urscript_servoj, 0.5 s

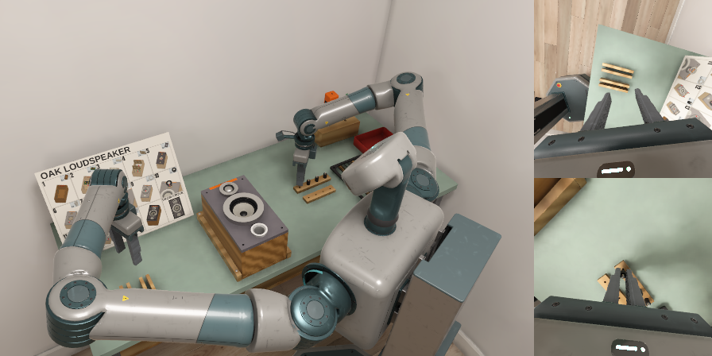R joints 107 63 -119 120 -90 74 30, 502 -363 848, 0 0 -100, 42 -91 0, 12. L joints 112 49 -107 102 -76 87 -37, 600 303 988, 0 0 -100, 100 5 0, 56. Torso joints 636. Base. Camera -169 681 1990, 46 -58 -68, -77 -64 2
servoj([1.8674, 1.1032, -2.0782, 2.0919, -1.5764, 1.2905, 0.5217]) # right
rq_move(230) # right
servoj([1.9591, 0.8563, -1.8692, 1.7785, -1.3302, 1.5158, -0.6426]) # left
rq_move(143) # left
set_torso([0.636])
set_base([0.000, 0.000, 0.0000])

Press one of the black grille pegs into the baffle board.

servoj([1.9816, 0.9742, -1.9936, 2.0590, -1.4049, 1.3950, 0.5881]) # right
rq_move(255) # right
servoj([1.9601, 0.8561, -1.8687, 1.7767, -1.3289, 1.5173, -0.6440]) # left
set_torso([0.635])
set_base([0.000, 0.000, 0.0002])
